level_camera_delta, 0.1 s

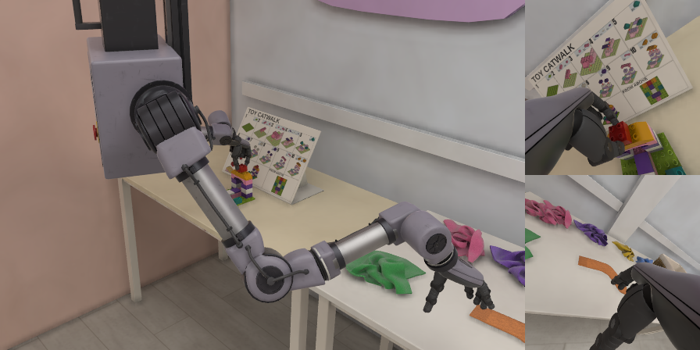R 415 714 927, 0 100 0, 95 0 32, 96, tips 15 -12 123, 26 105 124, 5 106 125, -16 106 122, -40 102 103. L -75 802 1879, 0 100 0, -61 0 -79, 15, tips 15 -25 124, 22 -64 125, 5 -45 63, -12 -43 56, -28 -40 51. Base. Camera 910, 0 41 91, 100 -1 0

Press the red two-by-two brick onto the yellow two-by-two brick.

R500500500t500500500 L501501498500500500485t507465486i497533483m500500500r500500500l500500500 B500500500
